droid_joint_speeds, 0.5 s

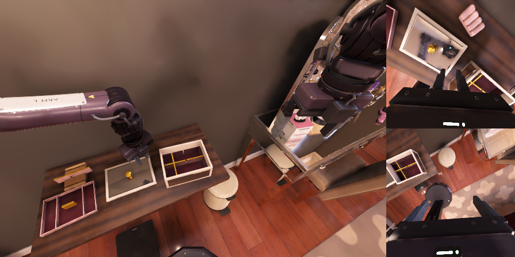R joints -11 133 40 123 -80 44 147, 402 -241 1252, 3 -2 -100, 1 -100 2, 110. L joints 102 43 -115 105 -71 3 21, 484 213 980, 0 -1 -100, 78 -63 0, 26. Torso joints 823. Base. Head 0 47. Camera 161 20 1533, 66 -1 -75, 0 -100 1

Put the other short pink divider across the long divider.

[-0.01, -0.01, -0.02, -0.02, 0.00, -0.01, -0.03, 0.00, 0.03, 0.65, -0.13, -0.09, 0.02, -0.08, 0.02, 0.77, 0.001, 0.000, 0.000, 0.000, 0.00, 0.00]
